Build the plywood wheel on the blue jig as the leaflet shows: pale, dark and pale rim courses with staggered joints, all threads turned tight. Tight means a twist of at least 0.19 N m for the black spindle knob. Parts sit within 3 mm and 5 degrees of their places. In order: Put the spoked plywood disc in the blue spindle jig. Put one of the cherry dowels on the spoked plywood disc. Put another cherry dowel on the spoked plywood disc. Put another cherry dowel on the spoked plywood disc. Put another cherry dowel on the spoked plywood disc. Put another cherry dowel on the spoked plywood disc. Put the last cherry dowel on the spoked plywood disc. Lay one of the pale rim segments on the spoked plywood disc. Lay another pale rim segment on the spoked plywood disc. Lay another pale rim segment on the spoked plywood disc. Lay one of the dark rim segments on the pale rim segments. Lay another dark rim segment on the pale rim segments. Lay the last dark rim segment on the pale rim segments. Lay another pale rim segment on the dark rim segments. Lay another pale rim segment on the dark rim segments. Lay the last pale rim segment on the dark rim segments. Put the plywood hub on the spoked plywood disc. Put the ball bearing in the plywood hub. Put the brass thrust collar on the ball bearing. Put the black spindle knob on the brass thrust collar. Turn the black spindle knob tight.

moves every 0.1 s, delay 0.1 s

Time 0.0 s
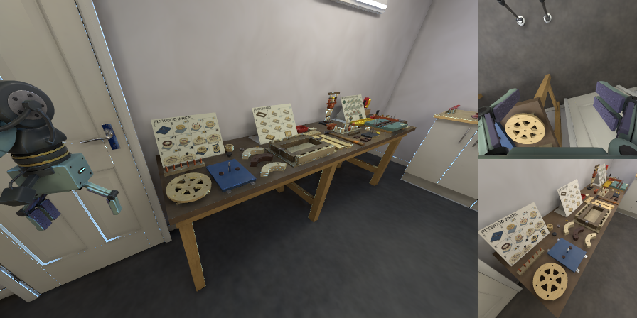C529 R415575312500600500402500479120e414555231

hold
B502499501
B509495504
B518490509
B527486514
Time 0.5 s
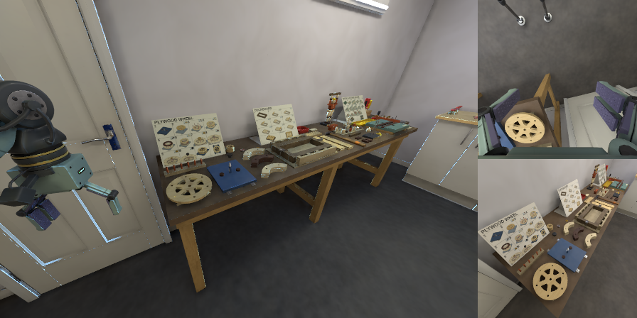C529 R415575312500600500402500479120e414555231

B536482517
B543478521
B549474524
B554472526
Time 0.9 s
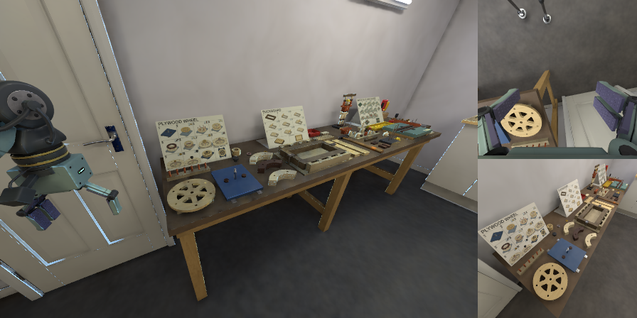C529 R415575312500600500402500479120e413555229

B556471527
B559470529
B560469530
B561469530
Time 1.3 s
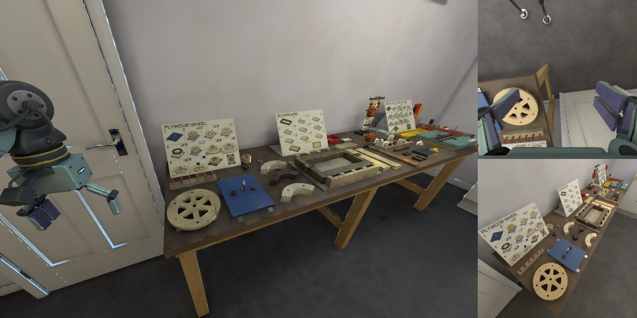C529 R415575312500600500402500479120e413555229

B559470529
B555472527
B549475524
B544477522
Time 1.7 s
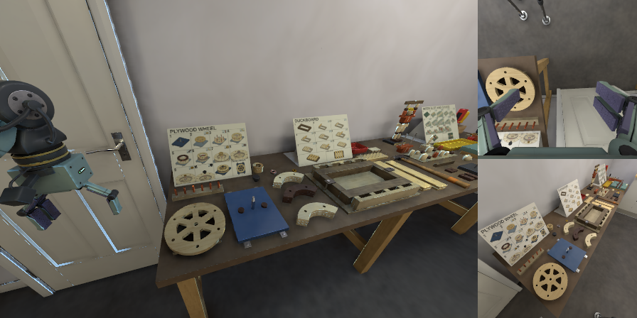C529 R415575312500600500402500479120e413555229

B537480518
B530484515
B521489510
B512494506
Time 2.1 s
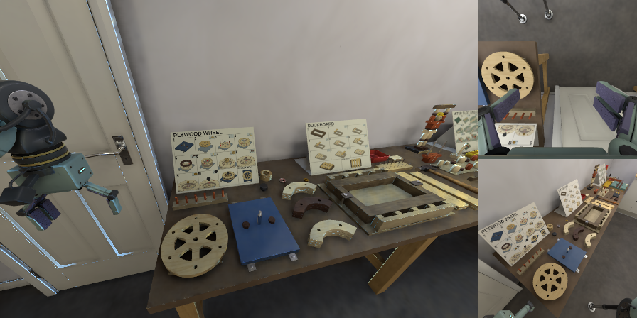C529 R415575312500600500402500479120e413555230

hold
hold
hold
hold
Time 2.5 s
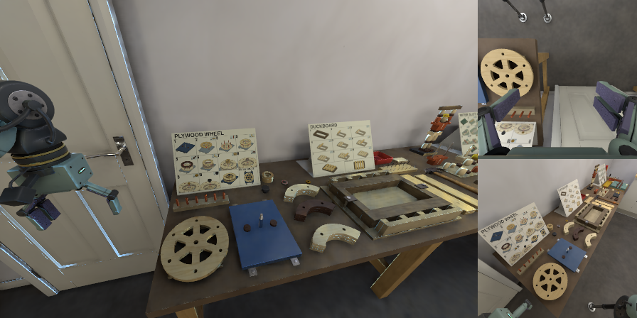C529 R415575312500600500402500479120e414555231

hold
R511500511500504500460e504487505
R523500524500509500460e506481515
R532500533500514500460e503487529
R537500538500518500460e500496538
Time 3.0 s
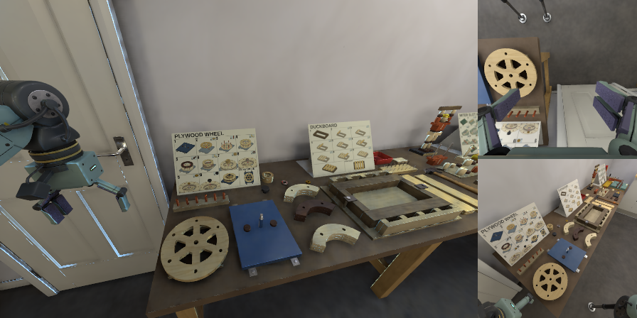C529 R419575316500600500401500485117e415551234

R539500540500520500460e501497543
R538501539500522500460e503498544
R537506538501523500462e504502543
R534514535501523500500e504507539
